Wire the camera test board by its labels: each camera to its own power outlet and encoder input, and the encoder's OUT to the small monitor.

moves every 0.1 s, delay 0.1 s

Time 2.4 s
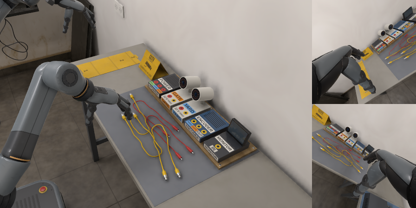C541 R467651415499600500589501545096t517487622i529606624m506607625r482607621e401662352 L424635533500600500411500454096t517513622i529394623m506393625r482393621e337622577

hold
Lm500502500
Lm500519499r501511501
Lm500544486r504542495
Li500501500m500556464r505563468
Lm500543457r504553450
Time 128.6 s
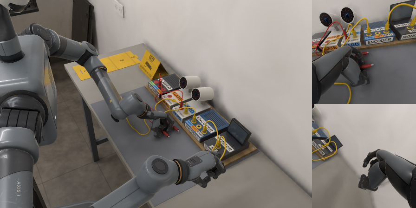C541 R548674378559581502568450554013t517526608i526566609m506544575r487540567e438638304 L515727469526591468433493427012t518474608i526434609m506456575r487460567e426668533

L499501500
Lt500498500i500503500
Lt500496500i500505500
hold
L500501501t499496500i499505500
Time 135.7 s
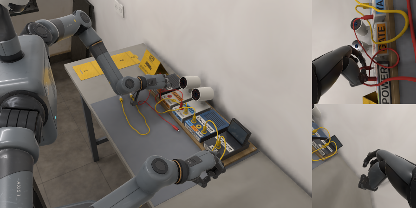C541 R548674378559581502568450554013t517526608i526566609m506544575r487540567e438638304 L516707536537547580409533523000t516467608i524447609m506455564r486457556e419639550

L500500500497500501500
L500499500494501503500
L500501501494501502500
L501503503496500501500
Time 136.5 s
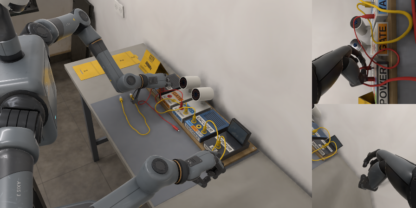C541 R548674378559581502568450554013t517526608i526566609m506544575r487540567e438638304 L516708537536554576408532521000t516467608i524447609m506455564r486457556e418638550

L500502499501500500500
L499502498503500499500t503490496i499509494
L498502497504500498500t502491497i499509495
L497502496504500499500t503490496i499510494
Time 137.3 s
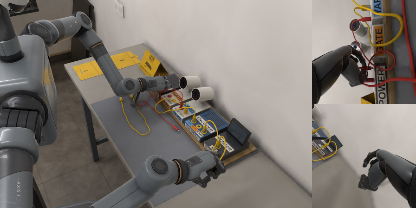C541 R548674378559581502568450554013t517526608i526566609m506544575r487540567e438638304 L516709535538547580409533524000t515466608i524447610m506455564r486457556e420641549

Lt505484492i499516489
hold
Lt505484492
hold
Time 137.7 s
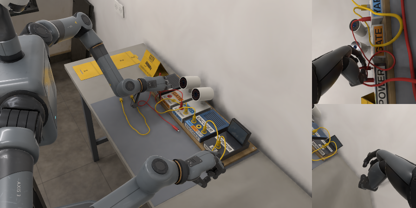C541 R548674378559581502568450554013t517526608i526566609m506544575r487540567e438638304 L516709535537546581409533523000t515466608i524447610m506455564r486457556e420641549

Lt505481489i498519486
L498503500t506476485i498523481
Lt507475485i498524481
L497503500i498524480
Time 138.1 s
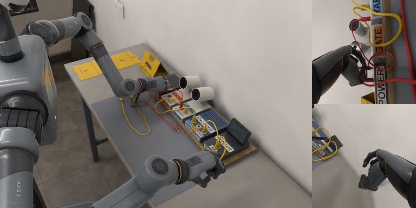C541 R548674378559581502568450554013t517526608i526566609m506544575r487540567e438638304 L516709535537546581409533523000t514465607i524447610m506455564r486457556e420641549

L495504500
L495506500t508476485
L495508501i498525479
L494510501
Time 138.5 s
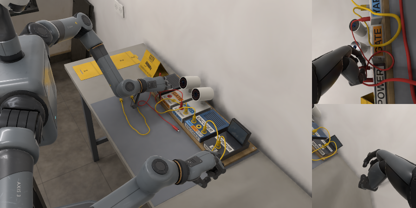C541 R548674378559581502568450554013t517526608i526566609m506544575r487540567e438638304 L516709535538546581409534523000t513463607i525446610m506455564r486457556e420642549

L494510502
L493511503
L493512504
R500499502 L492513504
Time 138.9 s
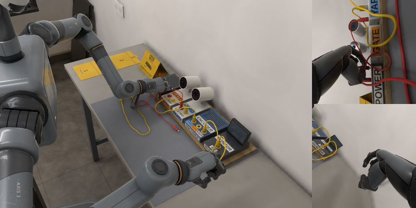C541 R548675377559581502568450554013t517526608i526566609m506544575r487540567e437638304 L516710535538546580409535523000t511462607i525446611m506455564r486457556e420643549

L492513505
hold
hold
R499499502
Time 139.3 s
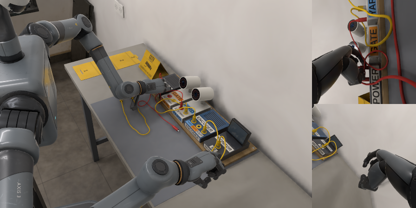C541 R549675377559581502568450554013t517526608i526566609m506544575r487540567e438638304 L515712535538546580409535523000t511461606i525445611m506455564r486457556e420643548

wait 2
L495505503
L496502502
L497500501e502495501
R499499500 L498499501
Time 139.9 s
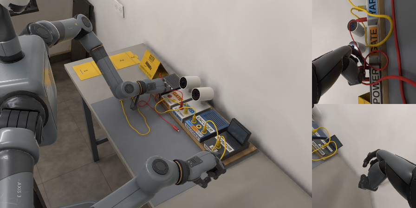C541 R549675378559581502568450554013t517526608i526566609m506544575r487540567e438638304 L515712535538546580409534523000t511461607i525445611m506455564r486457556e420643548

Lt509486491i499519485m500501502r500501502
Lt506499498i500502494m500500506r500501505
Lt504510501i501490498m500501510r500503507
L497500501t504512501i501488498r500501507
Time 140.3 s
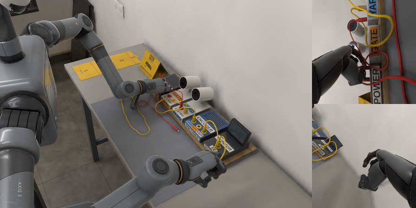C541 R549675378559581502568450554013t517526608i526566609m506544575r487540567e438638304 L515712535537546580409534523000t512462607i525445611m506456565r486457557e420642548

R499499500 L499500500t504512502i501488500m500500505r500501505
R499500499 L501500499t504509501i501494500m500500502r500500504
L501500499500501500500t503506500i500499500r500501502
Lt501501499
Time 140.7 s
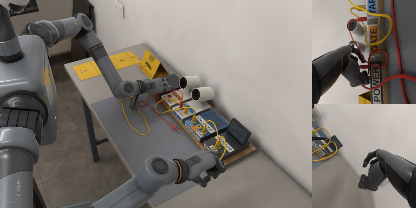C541 R548674378559581502568450554013t517526608i526566609m506544575r487540567e438638304 L514712535537547581408533523014t518475608i526432609m506456574r487459566e420642549

Lt500490497i499508497m500500499r500500498
Lt501480493i499515492m500500497r500500497
R501500501 L499500501t502475490i499520489
R501500501 Lt501484494i499513494m500500497r500500497
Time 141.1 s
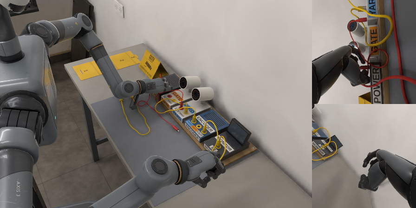C541 R548674378559581502568450554013t517526608i526566609m506544575r487540567e437638304 L515712535538546580409533524004t519468605i525440606m506456573r487460565e420642549

Lt499509502i501491505m500500503r500500503
hold
Lt499515505i501487506
Lt499506502i500494502r500500501
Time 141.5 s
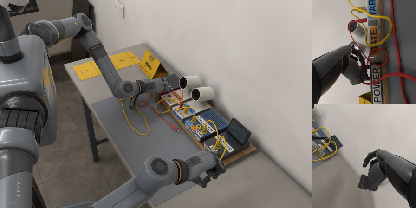C541 R548674378559581502568450554013t517526608i526566609m506544575r487540567e438638304 L514711535538546580409533524004t518468605i525439607m506456574r487460566e420642549

Lt500501501i500499500
hold
Li500501500
L499499497
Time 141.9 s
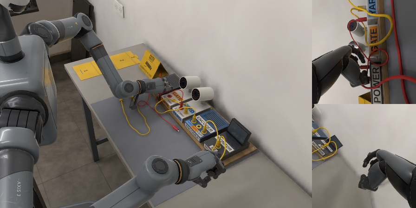C541 R548674378559581502568450554013t517526608i526566609m506544575r487540567e438638304 L515712535538546580409533524012t517473607i526433609m506456575r487460567e420642549

L497498493
L494495487
L490492482
L486487477499499500500
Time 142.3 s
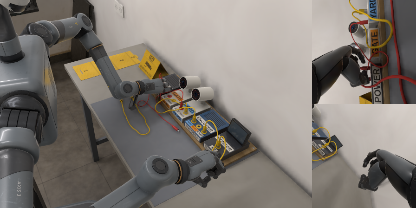C541 R548674378559581502568450554013t517526608i526566609m506544575r487540567e438638304 L513711532538547580409533524012t517473607i526434609m506456575r487460567e420642549

L484484473498498500500t500503500i500497500
L484483471494496500500t500509500i501491500
L486485471489494500500t500514503i501486503e504501498
L491488473482490501500t499517510i501483510
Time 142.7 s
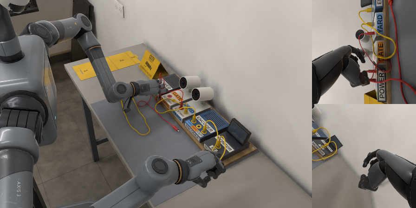C541 R548674378559581502568450554013t517526608i526566609m506544575r487540567e438638304 L507705521535550579408534519016t517476607i526431609m506456575r487460567e419643549

L496493474475487501500t499515514i501484515
L500497475471485501500t500510512
L502499476470484501500
L502499476469483501500e505511494
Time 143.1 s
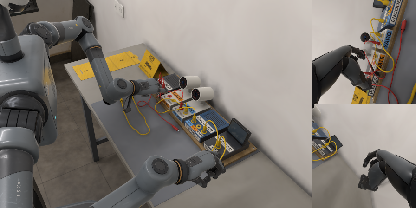C541 R548674378559581502568450554013t517526608i526566609m506544575r487540567e438638304 L505702509523575562407536491045t516495621i528410624m506456575r487460567e421646547

L502500476469483500500t500501501e503509496
L502500476469484500500e501509496
L502500477468484501500
L502500476468484501500
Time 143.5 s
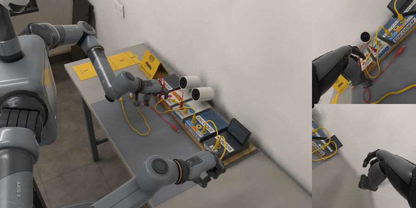C541 R548674378559581502568450554013t517526608i526566609m506544575r487540567e438638304 L506703498512596526414523454047t517497624i528410625m506456575r487460567e423650545

L502501476469484501500
L503502477471485500500
L505504478473486500500e495514495
L508508480478489501500
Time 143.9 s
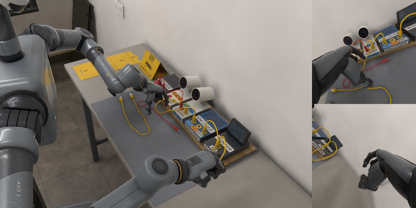C541 R548674378559581502568450554013t517526608i526566609m506544575r487540567e438638304 L507704486511598483428496431048t517497624i528410625m506456575r487460567e420657543

L511510483485492501500
L514512486492495500500
L514513490496498499500
L510510494
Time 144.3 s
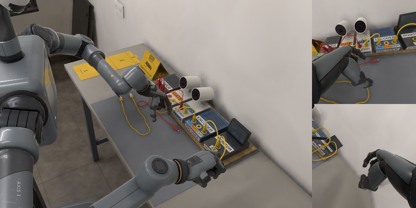C541 R548674378559581502568450554013t517526608i526566609m506544575r487540567e438638304 L512708478514591462437478425048t517497624i528410625m506456575r487460567e422662539

L506506497500500500500
L503503498
hold
L501500500
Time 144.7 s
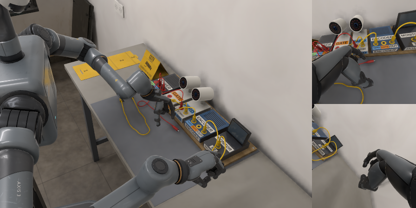C541 R548674378559581502568450554013t517526608i526566609m506544575r487540567e438638304 L515711476515591461438477425048t517497624i528410625m506456575r487460567e424664536

hold
hold
hold
L501506502
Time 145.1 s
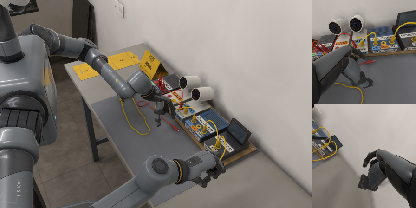C541 R548674378559581502568450554013t517526608i526566609m506544575r487540567e438638304 L515711476515591461438478425048t517497624i528410625m506456575r487460567e424664536

L503512504500501500500
L503516505
L503516504
L502515502
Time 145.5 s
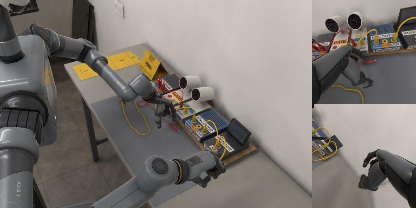C541 R548674378559581502568450554013t517526608i526566609m506544575r487540567e438638304 L516716477514591461437478426048t517497624i528410625m506456575r487460567e424665536

L500513500e499501499
L497508498
L494504497
L490502494
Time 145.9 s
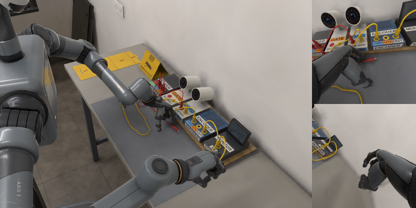C541 R548674378559581502568450554013t517526608i526566609m506544575r487540567e438638304 L516720477514591461437478426048t517497624i528410625m506456575r487460567e423666535

L488500492
L486499491
L486500491
L487499492
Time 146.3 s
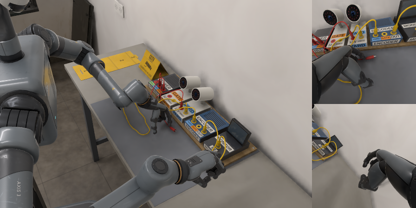C541 R548674378559581502568450554013t517526608i526566609m506544575r487540567e438638304 L511720474515591461437478426048t517497624i528409625m506456575r487460567e421668535

L489498493
L494495496
L498491498t500499498i500503496
L500490500500501500500t500494493i499509489
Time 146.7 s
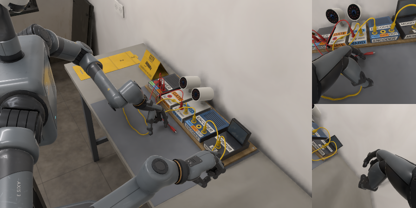C541 R548674378559581502568450554013t517526608i526566609m506544575r487540567e438638304 L507719471515591461437478426047t517497624i528410625m506456575r487460567e419669535

L501492501t500488485i499512485
L502494500500500499500t500489486i499510488
L503495500501500499500t500490490i499510494
L506497500501500498500t500491496i499510498
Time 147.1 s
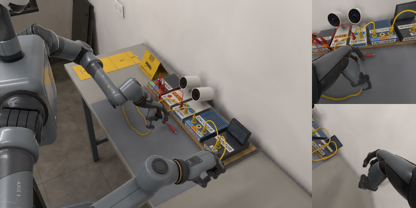C541 R548674378559581502568450554013t517526608i526566609m506544575r487540567e438638304 L508716471515591461436478426030t517486611i527423610m506456575r487460567e420668535

L508500501502500497500i499505500e505498499
L508503501502500497500t500497500i499505500
L508504502502500497500
L508503501502500497500t500499500
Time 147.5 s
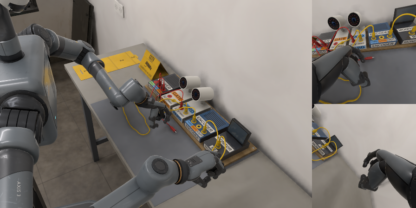C541 R548674378559581502568450554013t517526608i526566609m506544575r487540567e438638304 L511716472518591463436483425017t517478607i526432609m506456575r487460567e422667535

L507503501502500497500t500498500
L507503501502500497500t500497500
L508503501502500497500t500499500i500502500
L508503501502500497500t501495499i500506498m500500498r500500498
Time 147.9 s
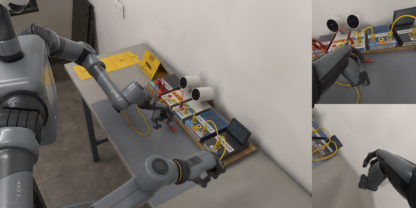C541 R548674378559581502568450554013t517526608i526566609m506544575r487540567e438638304 L514717473522592466435488425014t517476608i526434609m506456575r487460567e423668534

L508503501501500497500t500499499i500501499m500501500r500500499
L506502501501500498500t500499500i500498500m500500501r500500501
L503501501501500498500m500500501r500500501
Li500498501
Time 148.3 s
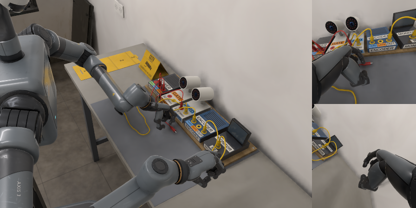C541 R548674378559581502568450554013t517526608i526566609m506544575r487540567e438638304 L517718473525591468434492425011t517474607i526435608m506457575r487460566e424669532

L501501500
L501500500
L501500500
hold
hold
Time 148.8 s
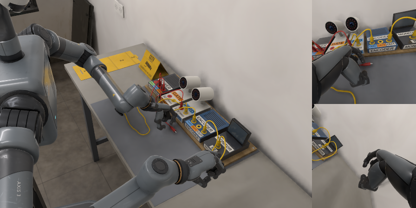C541 R548674378559581502568450554013t517526608i526566609m506544575r487540567e438638304 L518719473526591469435493425012t517474607i526434609m506456575r487460567e424669532

hold
L499495500499501502500t500506500i501494500
L498491500498502504500t500511500i501489500
L498487500496504506500t500516507i501484507e504489507
L497486499495504508500t499516513i501483514e504488508
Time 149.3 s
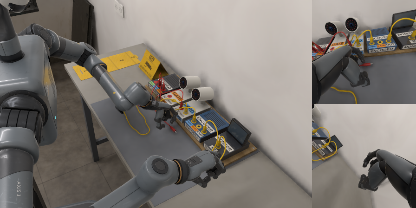C541 R548674378559581502568450554013t517526608i526566609m506544575r487540567e438638304 L518717473523591467434490426019t517479607i526429609m506456575r487460567e424668533

L497487499496504507500t500514514i501487514e504490506
L497490499497503505500t500509509
L499494500i500498503
L500497500500501501500
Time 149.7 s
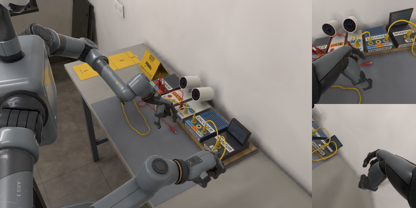C541 R548674378559581502568450554013t517526608i526566609m506544575r487540567e438638304 L516712472513591460431479430047t517497622i528410624m506456575r487460567e425664536

L500499500
hold
hold
L501505502
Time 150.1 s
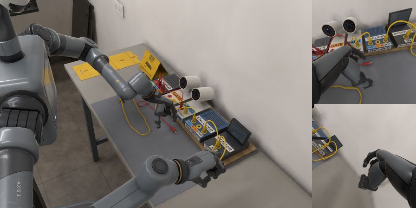C541 R548674378559581502568450554013t517526608i526566609m506544575r487540567e438638304 L516711472511591460431478431048t517498623i528410625m506456575r487460567e426664536

L502511503499501500500
L502515503
L502516503
L501516502
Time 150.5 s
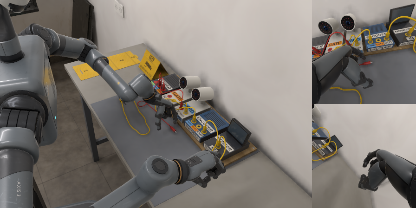C541 R548674378559581502568450554013t517526608i526566609m506544575r487540567e438638304 L517715473511591459430478432048t517498623i528410625m506456575r487460567e425664536

L500514500
L498508499
L495504498
L491501496
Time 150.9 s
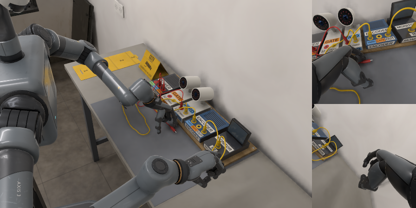C541 R548674378559581502568450554013t517526608i526566609m506544575r487540567e438638304 L517720473511591459430478432048t517498623i528410625m506456575r487460567e424667534

L488500494e497499502
L487499494i500501500
L489497494
L493495496i500502500
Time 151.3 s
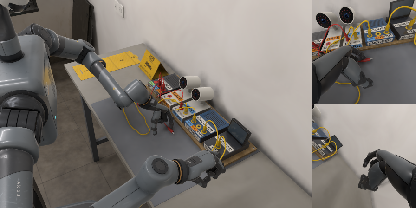C541 R548674378559581502568450554013t517526608i526566609m506544575r487540567e438638304 L512720471512591459430478432048t517498623i528409625m506456575r487460567e422667535

L498493499t500498499i500504497
L501492500t500494493i499509489
L501492500t500488485i499512485
L501493500t500489486i499510488
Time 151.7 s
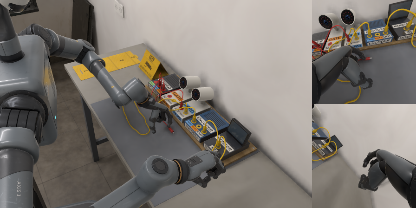C541 R548674378559581502568450554013t517526608i526566609m506544575r487540567e438638304 L511717470511591459430478432039t517493620i527417618m506456575r487460567e422666536

L502494501501500499500t500490491i499510494
L503498502502500498500t500490496i499510498
L505501503502501497500t500492499i499506499
L506504503502501496500t500497500i499505500
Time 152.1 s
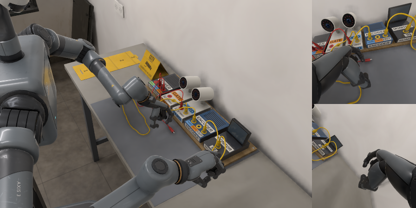C541 R548674378559581502568450554013t517526608i526566609m506544575r487540567e438638304 L512715471513591461430480432019t517479608i526430609m506456575r487460567e423666536

L506504503502500496500t500499500
L505504503502500496500i500502500
L505503503502500496500t500498500
L506504503502500496500t500500499i500501500
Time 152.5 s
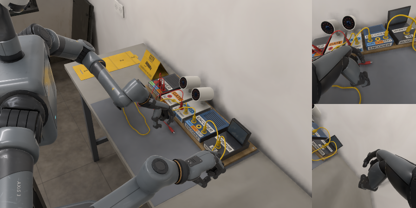C541 R548674378559581502568450554013t517526608i526566609m506544575r487540567e438638304 L515717473518591464428487432015t517477608i526433609m506456575r487460567e422666535

L506504503502500496500t501496499i500505498m500500499r500500499
L504503502501499497500t500498500i500501500m500499500r500500501
L502501501t500497500i500503499m500500499r500500499
L501500501500500499500t500499500i500497501m500500501r500500501
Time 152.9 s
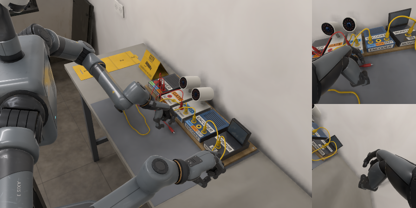C541 R548674378559581502568450554013t517526608i526566609m506544575r487540567e438638304 L517718474522591466428491431011t518474607i526436608m506456575r487460567e422668535

L501500501
L500501501501500499500
hold
L500500500
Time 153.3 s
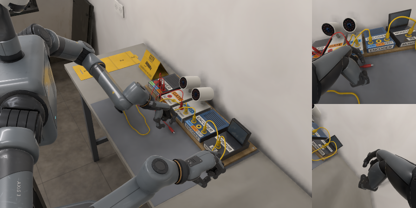C541 R548674378559581502568450554013t517526608i526566609m506544575r487540567e438638304 L517719474523591467428493431012t517473607i526434609m506456575r487460567e422668534

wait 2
L499496499499501502500t500506500i501494500
L497492498498502505500t500512501i501489500
L495487498497503507500t499516507i501484507e505488507
L494484498496503508500t499517513i501483514
